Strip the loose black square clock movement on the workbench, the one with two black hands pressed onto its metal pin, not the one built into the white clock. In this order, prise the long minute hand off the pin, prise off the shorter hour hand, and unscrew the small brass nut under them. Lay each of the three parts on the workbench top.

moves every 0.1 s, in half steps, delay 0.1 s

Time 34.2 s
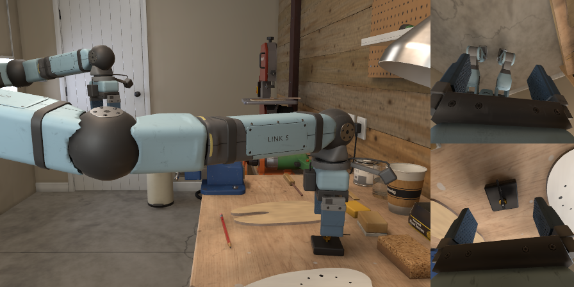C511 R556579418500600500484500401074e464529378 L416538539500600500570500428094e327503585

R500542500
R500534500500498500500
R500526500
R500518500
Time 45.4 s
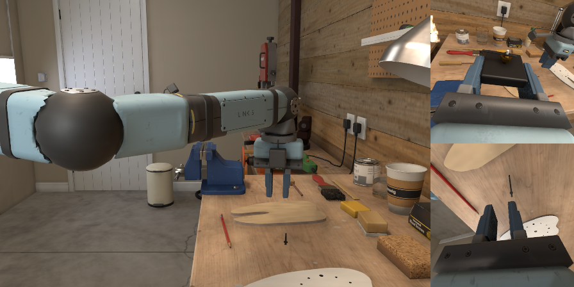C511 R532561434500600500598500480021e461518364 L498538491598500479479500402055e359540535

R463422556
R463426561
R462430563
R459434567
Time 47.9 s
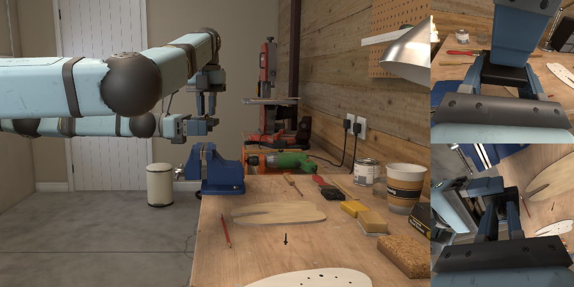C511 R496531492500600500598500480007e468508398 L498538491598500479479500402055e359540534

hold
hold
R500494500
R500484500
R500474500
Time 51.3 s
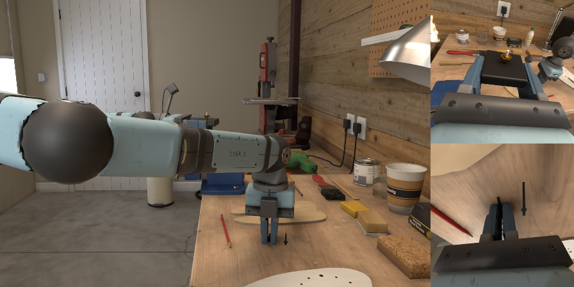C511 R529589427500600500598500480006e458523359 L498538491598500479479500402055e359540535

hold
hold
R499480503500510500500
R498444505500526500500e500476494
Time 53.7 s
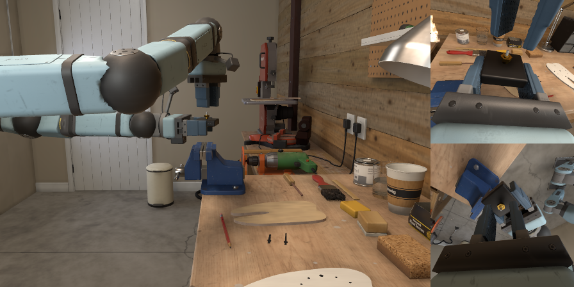C511 R496528491500600500434500425025e468509399 L498538491598500479479500402055e359540534

R500524500
hold
hold
R500500500
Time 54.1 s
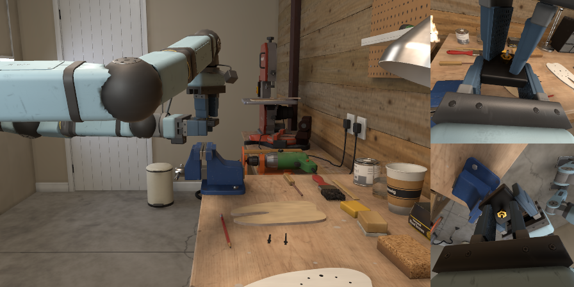C511 R496532492500600500434500425025e468510398 L498538491598500479479500402055e359540534

hold
R500500500500500500475
R500500500
hold
hold
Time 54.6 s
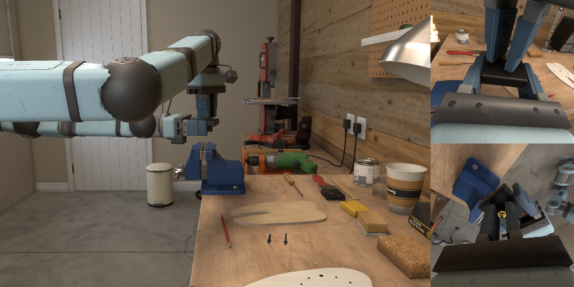C511 R496532492500600500434500425014e468510398 L498538491598500479479500402055e359540534

R500500500500476500500
R500500500500432500500e502496499
R500500500498402501500
R500500500500394500500
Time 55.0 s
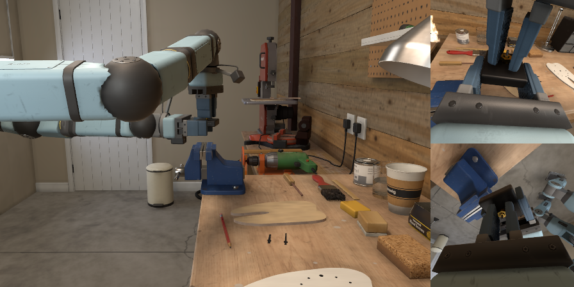C511 R496532492500600500472500404014e468510399 L498538491598500480480500402055e359540534

R500500500500392500500e501496497
R499500498500392500500
R500500500500392500500
R500500500500392500500e500496500 Le500502500
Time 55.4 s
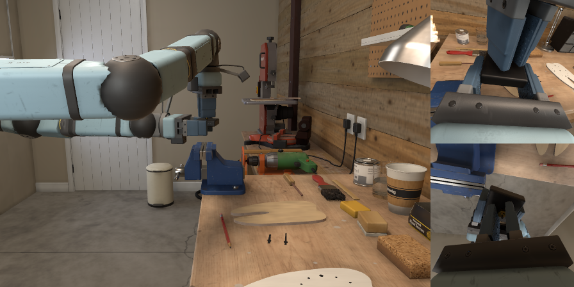C511 R496532492500600500552500415014e468509398 L498538491598500479479500402055e359540534

R500500500500394500500
R500500500500392500500
R500500500500392500500e499498498
R500500500500392500500
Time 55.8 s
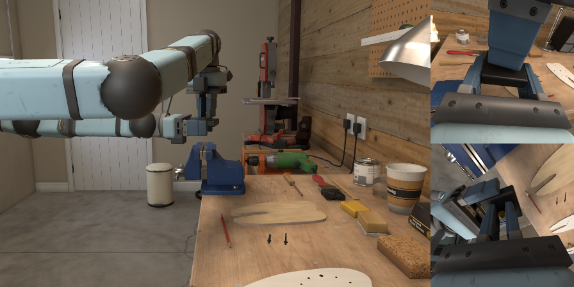C511 R496532492500600500598500480014e468509398 L498538491598500479479500402055e359540534

R500500500500392500500
R500500500500392500500e499496498 Le501500502
R500500500500392500500
R500500500500394500500
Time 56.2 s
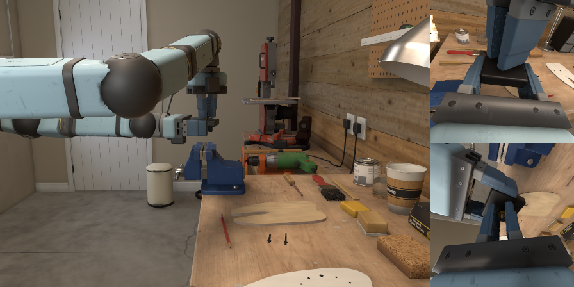C511 R496532492500600500581500558014e468508398 L498538491598500479479500402055e359540534

R500500500500392500500e499496498
R500500500500392500500
R500500500500392500500
R500500500500392500500
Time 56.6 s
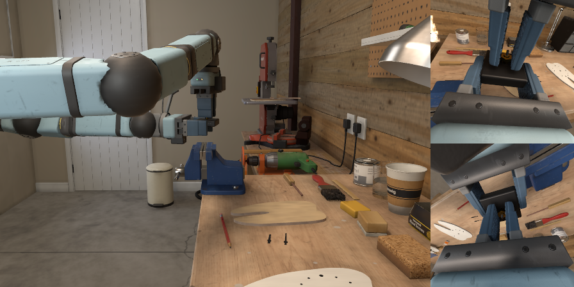C511 R496532492500600500512500599014e468508398 L498538491598500479479500402055e359540535

R500500500501392502500e500496500
R500500500501394502500
R500500500500392500500
R499500498500392500500e500498500
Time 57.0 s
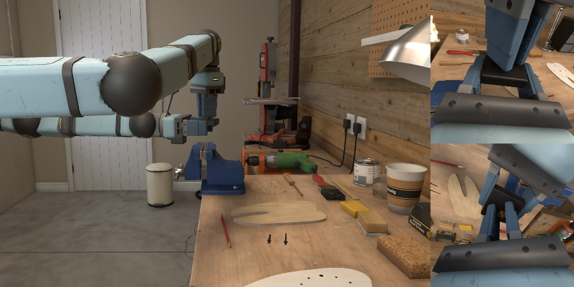C511 R496532492500600500435500576014e468508398 L498538491598500479479500402055e359540534

R500500500500418500510
R500500500500462500507
R500500500500490500500
hold
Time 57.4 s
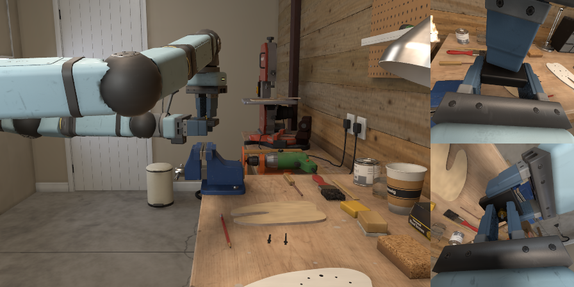C511 R496532492500600500412500547021e468508398 L498538491598500480480500402055e359540535

R500500500500526500500
R500500500500572500500e500498500
R500500500500604500500
R500498500500614500500
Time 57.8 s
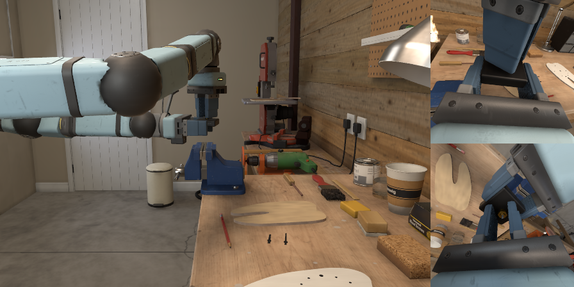C511 R496532492500600500443500582021e468508398 L498538491598500479479500402055e359540535

R498500501500614500500e500496500
R500500500500614500500
R500500500500614500500
R500502500500614500500
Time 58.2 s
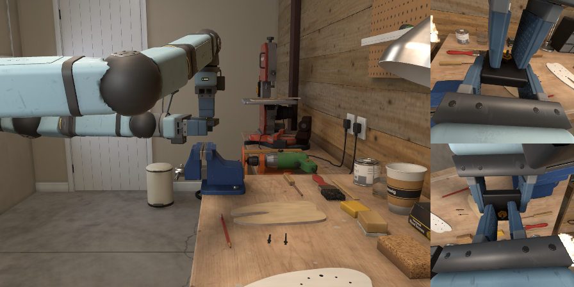C511 R496532492500600500526500597021e468508398 L498538491598500479479500402055e359540534

R500500500500614500500e499500498
R500500500500614500500
R500498500500614500500
R500500500500614500500e500498500
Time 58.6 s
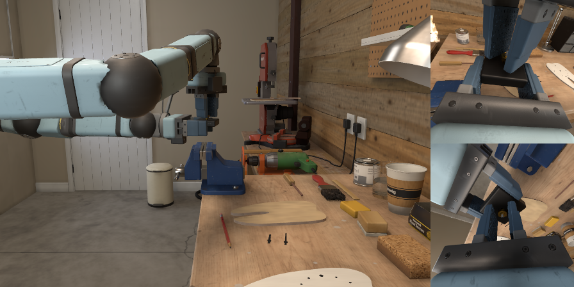C511 R496532492500600500591500542021e468509398 L498538491598500479479500402055e359540534

R500500500500614500500
R500500500500614500500
R500500500500614500500
R500500500500612500500e497498499
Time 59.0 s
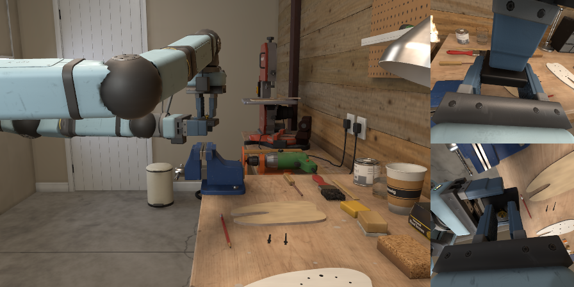C511 R496532492500600500591500458021e468509398 L498538491598500479479500402055e359540534

R500500500500614500500
R500498500500614500500
R500500500500614500500e501502502
R500500500500614500500
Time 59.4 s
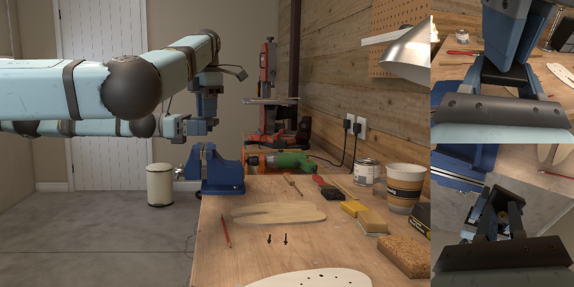C511 R496532492500600500526500403021e468509399 L498538491598500479479500402055e359540534

R500500500500614500500e501500497
R500500500500614500500
R500500500500614500500
R500500500500614500500e502500499
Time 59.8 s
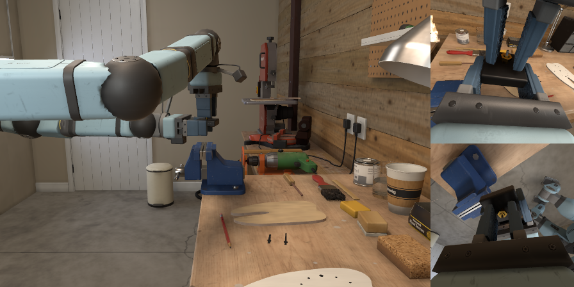C511 R496532492500600500443500418021e468510399 L498538491598500479479500402055e359540534

R500502500500588500500
R499500498500542500500
hold
R500500500
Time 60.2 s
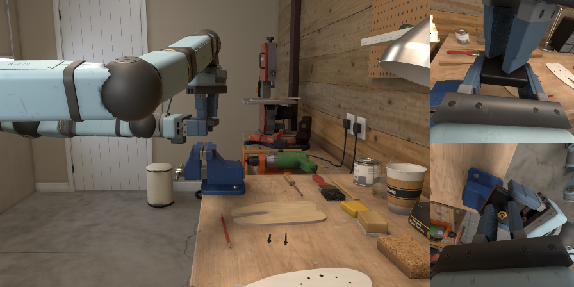C511 R496532492500600500415500447021e468510399 L498538491598500479479500402055e359540534

hold
R500500500500500500479
R500500500
hold
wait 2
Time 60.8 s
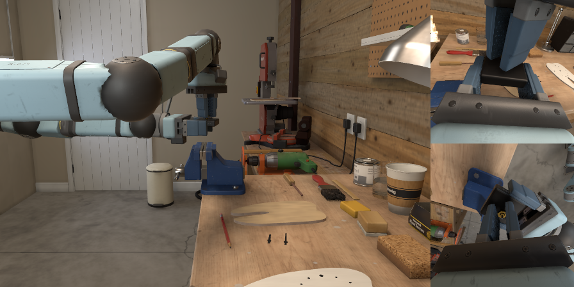C511 R496532492500600500415500447014e468510399 L498538491598500479479500402055e359540534

hold
R500500500500474500500
R500500500500428500500
R500500500500396500500e502496499
R500500500500386500500
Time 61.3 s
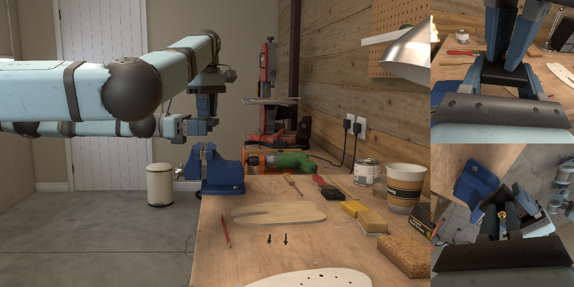C511 R496532492500600500448500414014e468510399 L498538491598500479479500402055e359540534

R500500500501386502500
R500500500501386502500e501496497
R500500500500384500500
R499500498500386500500
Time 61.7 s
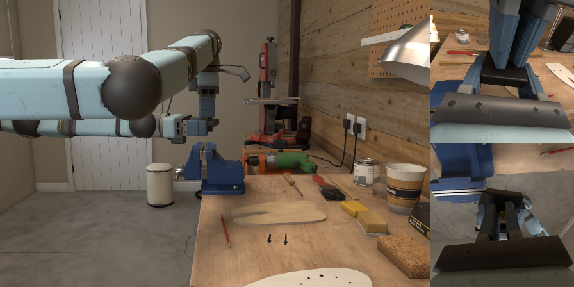C511 R496532492500600500533500406014e468509398 L498538491598500479479500402055e359540534

R500500500500386500500e502498499
R500500500500386500500
R500500500500384500500
R500500500500384500500e499494498 Le501502502
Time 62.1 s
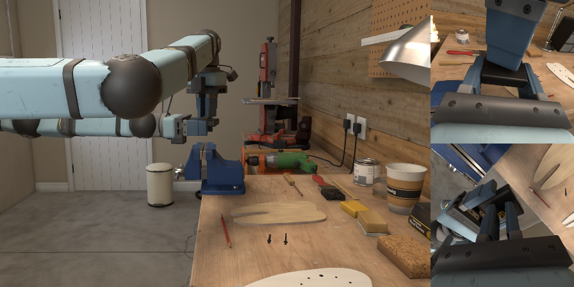C511 R496532492500600500594500465014e468509398 L498538491598500479479500402055e359540534

R500500500500386500500
R500498500500386500500
R500500500500386500500
R500500500500386500500e499496498
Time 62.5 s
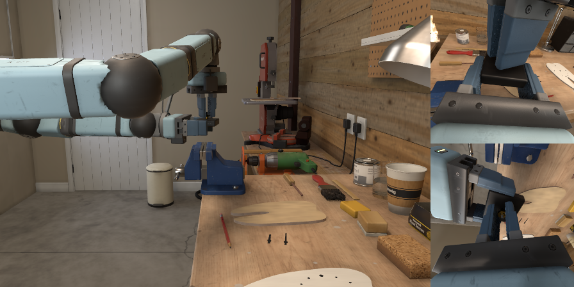C511 R496532492500600500587500549014e468509398 L498538491598500479479500402055e359540534

R499500498500384500500
R499500498500386500500
R500500500500386500500e499496498
R500500500500386500500
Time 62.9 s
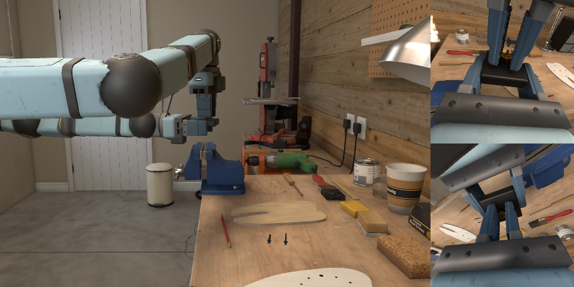C511 R496532492500600500517500598014e468508398 L498538491598500479479500402055e359540534

R500500500500386500500
R500500500500386500500e499498498
R500498500500410500500
R500494500500458500500
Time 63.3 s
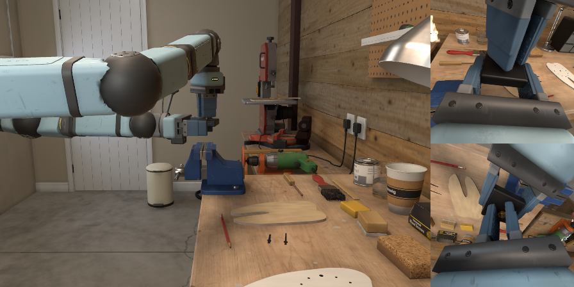C511 R496532492500600500442500581014e468508398 L498538491598500480480500402055e359540534

R500494500500490500500
R500496500
hold
hold
R500482500
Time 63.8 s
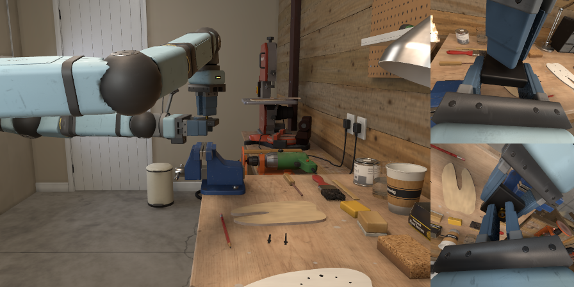C511 R496531492500600500438500578014e468507398 L498538491598500480480500402055e359540534

R501466497500502500500
R511464477500512500500
R525476452500522500500
R535500429500534500500
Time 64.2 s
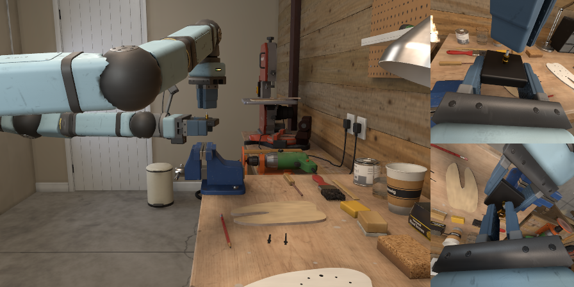C511 R498525488500600500443500582014e468505395 L498538491598500479479500402055e359540534

R541522414500540500500e495506429
R539536411500542500500e493512424
R538544413500544500500e486514428
R533554417500544500500
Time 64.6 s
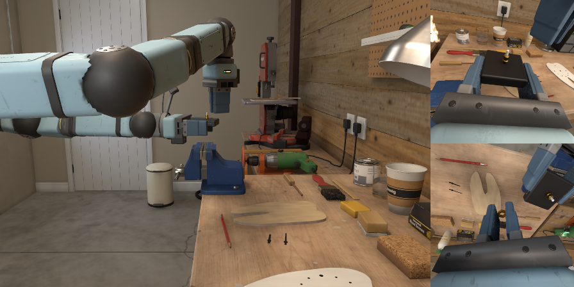C511 R506530470500600500470500596014e466508379 L498538491598500479479500402055e358540534

R532558420500544500500
R529562423498544501500
R525566424498544501500
R523572430500544500500
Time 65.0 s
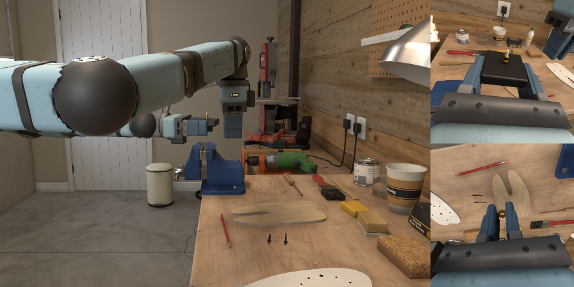C511 R513543452500600500504500600014e462512365 L498538491598500479479500402055e359540534

R522576432500544500500
R519580437500544500500
R516586445500542500500
R512590453500536500500
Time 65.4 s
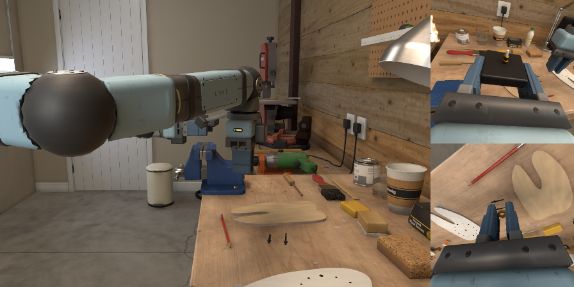C511 R517561437500600500538500593014e458516356 L498538491598500479479500402055e359540534

R511592460499526498500e490508480
R506588470499514498500
R504578482
R501564491
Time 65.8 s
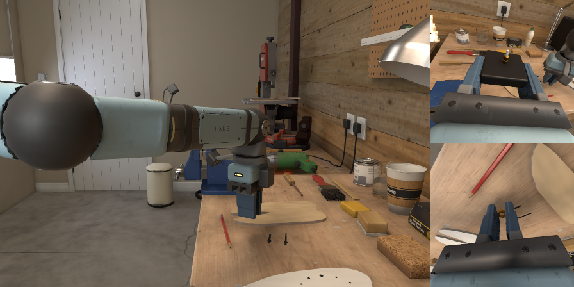C511 R519581429500600500553500585014e456519353 L498538491598500480480500402055e359540534

R501546497
R500522500500500500500
hold
hold
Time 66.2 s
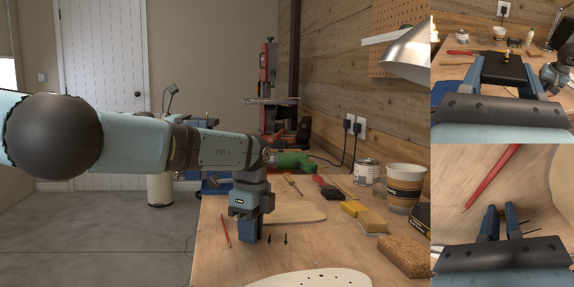C511 R519589429500600500553500585014e457521354 L498538491598500479479500402055e359540534

hold
R500500500500500500514
hold
hold
hold
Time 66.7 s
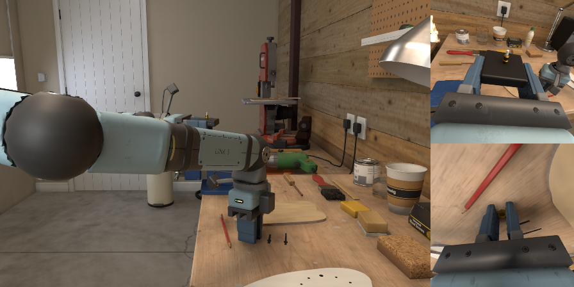C511 R519589429500600500553500585028e457521354 L498538491598500479479500402055e359540534

R500494500500502500500
R499466503500508500500
R498434507500518500539
R494412517500526500500
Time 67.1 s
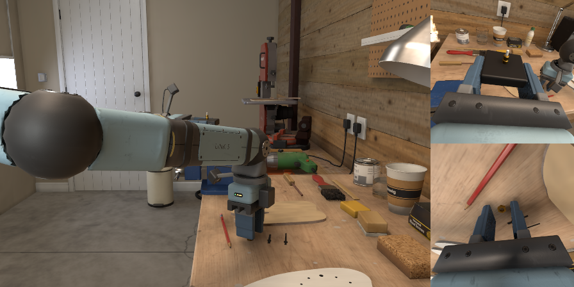C511 R519582430500600500558500581049e456519353 L498538491598500479479500402055e359540534

R490406525500532500500
R487408535500534500500
R484410542500534500500e513480523
R482414549501534502500e516478530
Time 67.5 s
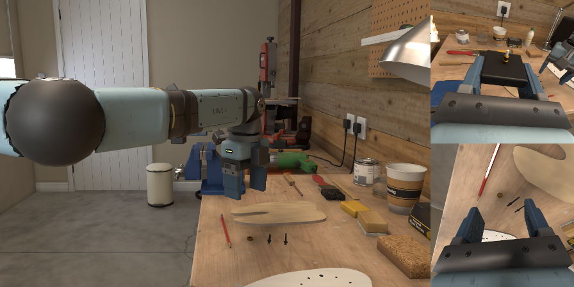C511 R516561437500600500577500564067e458515355 L498538491598500479479500402055e359540534

R480416555501534502500
R479420557500534500500
R476424562500534500500
R476428567500534500500
